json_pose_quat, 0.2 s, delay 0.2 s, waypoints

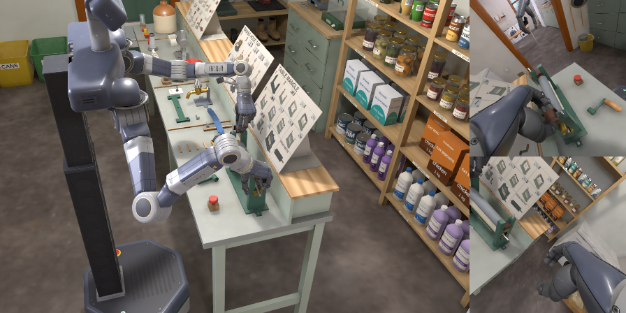R 430 -443 322, 0 0 -100, 97 26 0, 40, tips 15 20 124, 23 74 125, 6 75 125, -10 40 66, -21 39 59. L 527 26 243, -15 0 -99, 2 100 -1, 24, tips 15 -27 124, 24 -66 125, 6 -66 125, -10 -43 56, -22 -42 51. Base. Camera 45 -1409 1243, 25 75 -61, 96 -29 2
{"right": {"position": [0.430, -0.443, 0.322], "rotation": [0.000, 0.609, 0.793, 0.002], "gripper": 0.040, "thumb": [0.015, 0.020, 0.124], "index": [0.023, 0.074, 0.125], "middle": [0.006, 0.075, 0.125], "ring": [-0.010, 0.040, 0.066], "little": [-0.021, 0.039, 0.059]}, "left": {"position": [0.527, 0.026, 0.243], "rotation": [0.073, -0.009, -0.997, 0.002], "gripper": 0.024, "thumb": [0.015, -0.027, 0.124], "index": [0.024, -0.066, 0.125], "middle": [0.006, -0.066, 0.125], "ring": [-0.010, -0.043, 0.056], "little": [-0.022, -0.042, 0.051]}, "base": [0.000, 0.000, 0.000]}

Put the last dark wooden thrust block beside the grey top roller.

{"right": {"position": [0.430, -0.442, 0.322], "thumb": [0.014, 0.020, 0.124], "index": [0.023, 0.075, 0.125], "little": [-0.022, 0.039, 0.059]}, "left": {"position": [0.527, 0.026, 0.232], "rotation": [0.073, -0.006, -0.997, 0.002], "gripper": 0.009, "thumb": [0.016, -0.041, 0.120], "index": [0.023, -0.058, 0.123], "middle": [0.006, -0.059, 0.122], "ring": [-0.010, -0.042, 0.056]}, "base": [0.000, -0.001, 0.000]}
